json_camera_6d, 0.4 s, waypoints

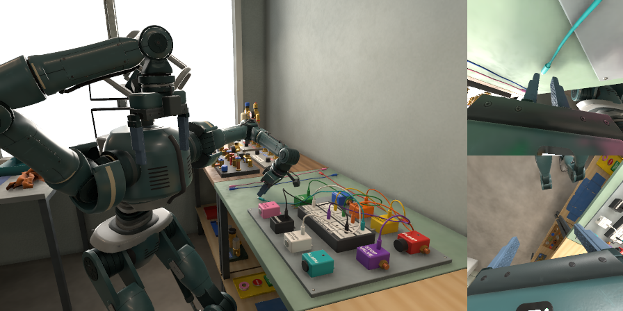R -144 -9 612, 3 96 27, 55 -24 80, 110. L 119 153 1220, -43 72 54, -58 24 -78, 23. Base. Camera 519, -3 -96 -27
{"right": {"position": [-0.144, -0.009, 0.612], "rotation": [-0.834, -0.123, 0.537, 0.550, -0.243, 0.799], "gripper": 0.110}, "left": {"position": [0.119, 0.153, 1.220], "rotation": [0.690, 0.653, -0.314, -0.581, 0.240, -0.777], "gripper": 0.023}, "base": [0.000, 0.000, 0.000]}

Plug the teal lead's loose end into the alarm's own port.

{"right": {"position": [-0.144, -0.009, 0.612], "rotation": [-0.834, -0.124, 0.537, 0.550, -0.244, 0.798], "gripper": 0.110}, "left": {"position": [0.120, 0.174, 1.226], "rotation": [0.655, 0.699, -0.287, -0.589, 0.234, -0.774], "gripper": 0.023}, "base": [0.000, 0.000, 0.000]}
